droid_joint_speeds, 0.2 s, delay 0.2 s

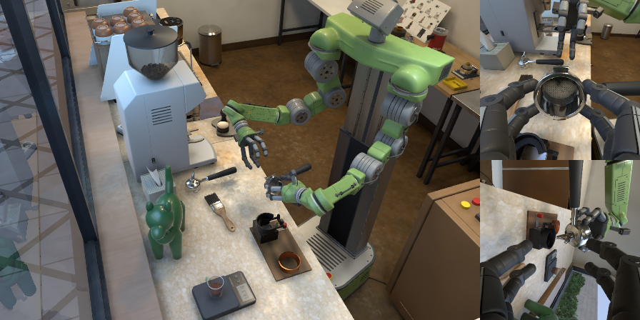R joints 23 -27 80 55 120 -132 -36, 491 -123 202, 23 90 -38, -4 40 92, 70, tips 18 -44 146, 18 43 147, -18 43 147, -18 -43 146. L joints 7 -1 69 37 119 -137 57, 527 25 195, -9 -90 -43, -99 12 -5, 55, tips 20 36 146, 18 -36 146, -18 -33 146, -18 34 146. Torso joints 774. Base. Camera 1384 810 1321, -49 -57 -66, -77 64 2

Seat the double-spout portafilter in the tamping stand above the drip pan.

[-0.23, 0.05, 0.03, 0.38, -0.98, -0.07, -0.01, 0.44, 0.000, 0.000, 0.000, 0.000, 0.000, 0.000, 0.000, 0.000, 0.000, 0.000, 0.000, 0.000, -0.27, 0.49, -0.09, -0.16, -0.71, -0.34, 0.12, 0.68, 0.000, 0.000, 0.000, 0.000, 0.000, 0.000, 0.000, 0.000, 0.000, 0.000, 0.000, 0.000, 0.000, 0.000, 0.000, 0.00]
